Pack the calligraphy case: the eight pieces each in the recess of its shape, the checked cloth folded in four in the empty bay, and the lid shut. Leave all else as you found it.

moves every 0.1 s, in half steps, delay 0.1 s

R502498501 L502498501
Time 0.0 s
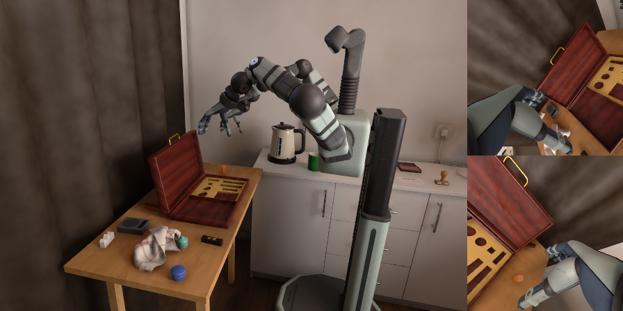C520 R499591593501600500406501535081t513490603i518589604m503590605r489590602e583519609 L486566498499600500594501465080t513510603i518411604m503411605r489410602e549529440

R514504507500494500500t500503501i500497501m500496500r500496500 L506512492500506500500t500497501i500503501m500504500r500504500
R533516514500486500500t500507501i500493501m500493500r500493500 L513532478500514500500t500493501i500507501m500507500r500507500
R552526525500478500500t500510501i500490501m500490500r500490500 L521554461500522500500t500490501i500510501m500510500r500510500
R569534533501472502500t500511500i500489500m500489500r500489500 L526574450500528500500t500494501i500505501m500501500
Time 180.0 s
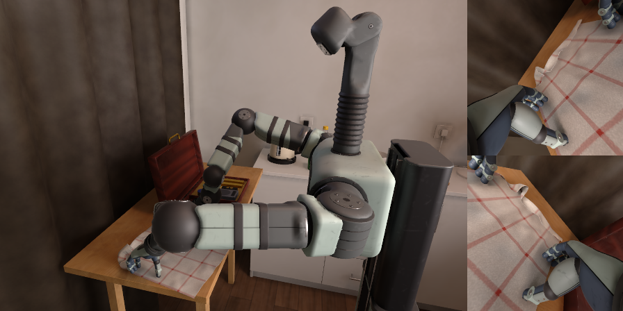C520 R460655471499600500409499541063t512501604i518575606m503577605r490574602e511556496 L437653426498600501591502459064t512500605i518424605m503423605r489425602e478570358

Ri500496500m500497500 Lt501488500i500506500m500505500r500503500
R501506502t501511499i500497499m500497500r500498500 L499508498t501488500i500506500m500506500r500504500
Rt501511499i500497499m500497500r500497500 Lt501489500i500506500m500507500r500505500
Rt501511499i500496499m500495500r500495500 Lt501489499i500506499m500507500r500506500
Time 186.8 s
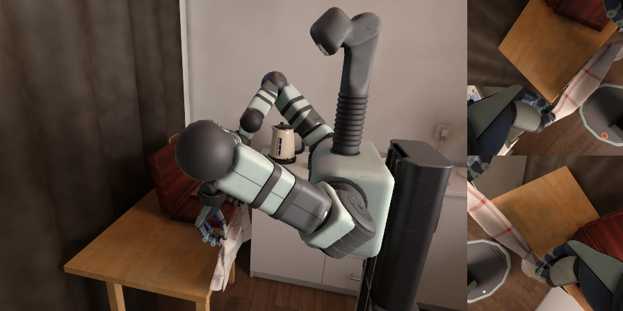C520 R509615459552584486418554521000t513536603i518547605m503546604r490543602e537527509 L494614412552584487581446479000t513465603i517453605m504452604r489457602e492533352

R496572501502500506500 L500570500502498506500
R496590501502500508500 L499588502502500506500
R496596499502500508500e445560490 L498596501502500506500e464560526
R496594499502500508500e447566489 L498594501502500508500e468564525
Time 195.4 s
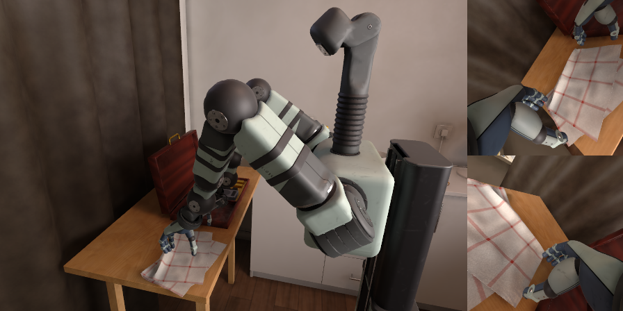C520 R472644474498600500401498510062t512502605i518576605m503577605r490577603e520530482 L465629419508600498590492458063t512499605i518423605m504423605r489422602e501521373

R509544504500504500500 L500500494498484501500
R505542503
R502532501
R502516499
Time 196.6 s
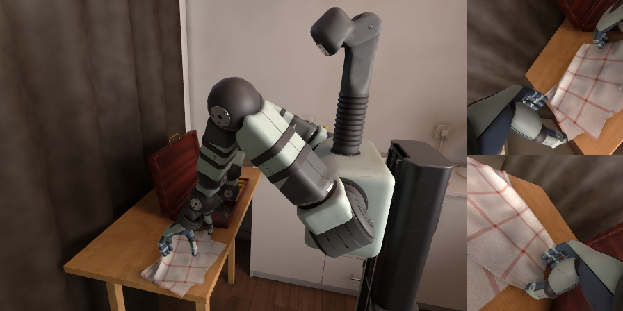C520 R474654475498600500401498514051t513508605i518570605m503573605r490571603e515539481 L465629418508600498594491467063t512499605i518423605m504423605r489422602e502520377

Rt500502500m500497500r500495500
R500504500
Rt500501500
Rr500498500
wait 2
R502504499500500500500t500501500
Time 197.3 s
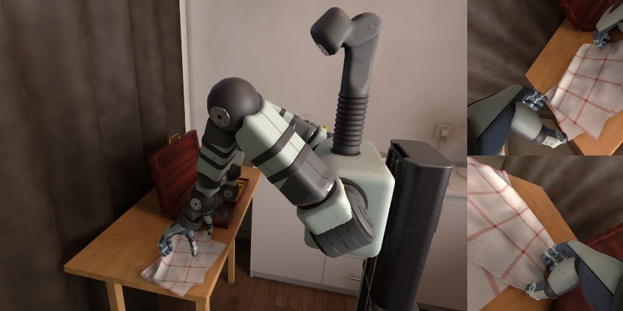C520 R473654475498600500401498514050t512507605i518569605m503569605r490564603e515539481 L465629418509600498594491467063t512499605i518423605m504423605r489422602e502520377

hold
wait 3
Rt501500500i500502500m500501500r500504500
Rm500502500r500506500
Ri500503500r500508499
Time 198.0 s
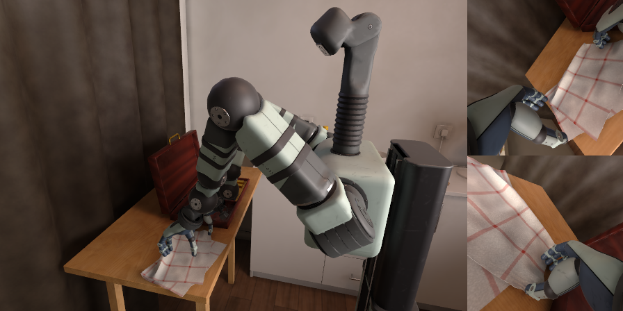C520 R473654475499600500401499514050t512507605i518569605m503570605r490565603e515539481 L465629418509600498594491467063t512499605i518423605m504423605r489422602e502520377

Rt501503500i500499500m500499500r500503499
R502504499t501504500i500498500r500498500
Rt501508500i500495500m500497500r500494500
Rt501513499i500493499m500496499
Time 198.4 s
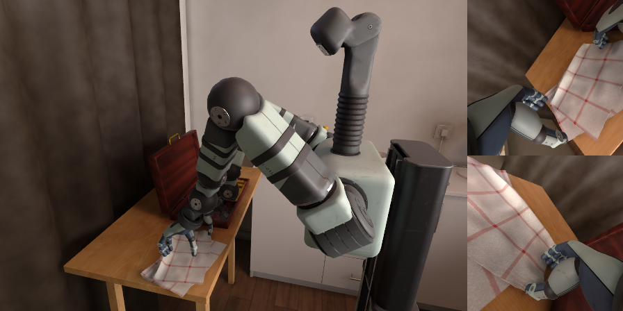C520 R473654475499600500401499514050t512507604i518569605m503570605r490569602e515539481 L465629418508600498594491467063t512499605i518423605m504423605r489422602e502520377

Rt501513499i500493499r500496500
Rt501512498i500493499m500496499r500496500
Rt501509499i500494500m500495500r500495500
Rt501507499i500495500m500495500r500495500
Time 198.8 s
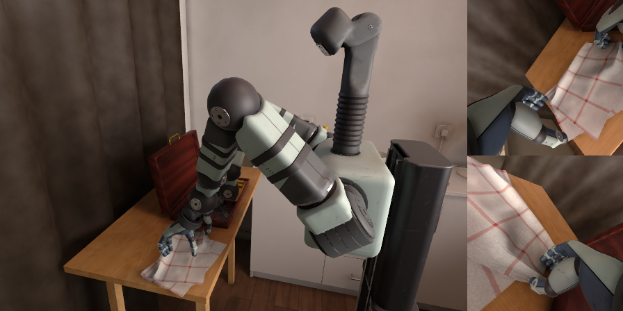C520 R473655475499600500401499514032t513519603i518562604m503565604r490563602e514539481 L465629418509600498594491467063t512499605i518423605m504423605r489422602e502520377

R502504501t500505500i500495500m500495500r500495500
Rt500505500i500494500m500495500r500495500
hold
R504506499499498498500t500502500m500497500r500496500
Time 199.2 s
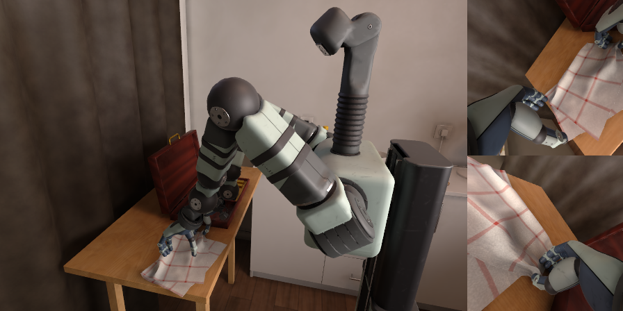C520 R473655475498600500401498514021t513525603i518558605m503559604r490557602e514539481 L465629418509600498594491467063t512499605i518423605m504423605r489422602e502520377

Rt500503499i500495499m500497500r500496500
R506506500499500498500t500501500i500497500r500496500
R506504500t500504499i500495499m500497500
Rt500505499i500495499r500498500
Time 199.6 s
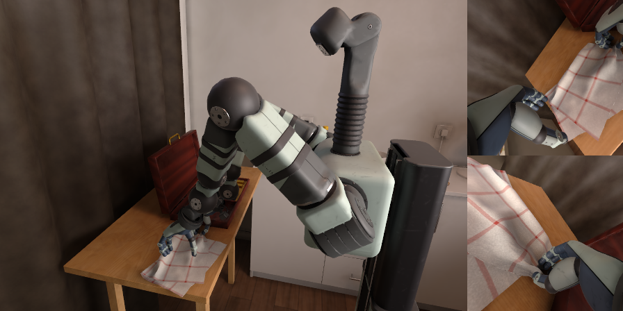C520 R473655475498600500401498513016t514527603i518555605m503556604r490552602e514539481 L465629418509600498594491467063t512499605i518423605m504423605r489422602e502520377

R504506499t500505499i500495499m500497500
Rt500504499i500496499r500498500
Ri500496500m500498500
Rt500503500r500498500
Rm500499500
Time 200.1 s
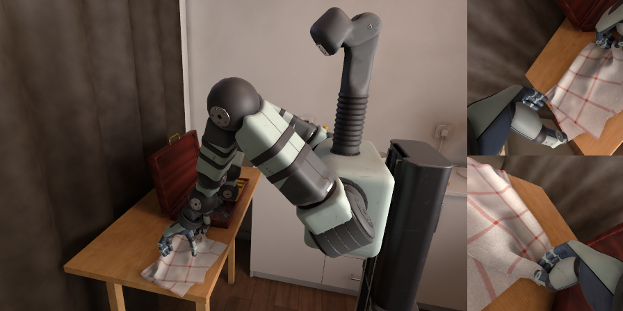C520 R473655475498600500401498513007t513532602i518551604m503552604r490550602e514539481 L465629418509600498594491467063t512499605i518423605m504423605r489422602e502520377

Rt500503500i500496500m500498500r500498500
Rt500504499i499496499r500498500
Ri499496499m500498500r500498500
Rt501504499i500496499m500498500r500497500
Rr500498500
Rm500498500
Ri500496499r500499500
